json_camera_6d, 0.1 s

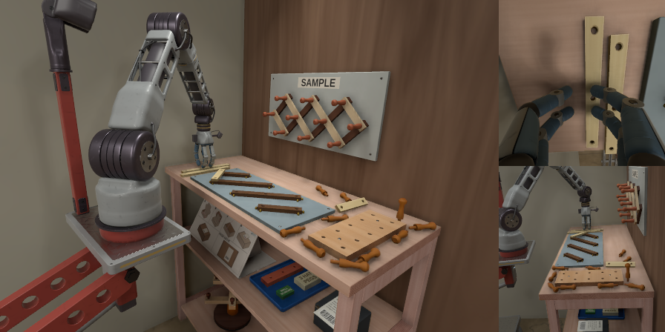R -202 -12 1282, -2 96 27, 57 23 -79, 26, tips 18 -21 147, 18 21 146, -18 22 147, -18 -21 147. Base. Camera 371, 2 -96 -28
{"arm": {"position": [-0.202, -0.012, 1.282], "rotation": [0.819, -0.140, 0.556, 0.573, 0.230, -0.787], "gripper": 0.026, "thumb": [0.018, -0.021, 0.147], "index": [0.018, 0.021, 0.146], "middle": [-0.018, 0.022, 0.147], "ring": [-0.018, -0.021, 0.147]}, "base": [0.000, 0.000, 0.000]}

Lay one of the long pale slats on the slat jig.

{"arm": {"position": [-0.202, -0.017, 1.280], "rotation": [0.820, -0.142, 0.554, 0.572, 0.234, -0.786], "gripper": 0.026, "thumb": [0.018, -0.021, 0.147], "index": [0.018, 0.021, 0.147], "middle": [-0.018, 0.022, 0.147], "ring": [-0.018, -0.021, 0.147]}, "base": [0.000, 0.000, 0.000]}
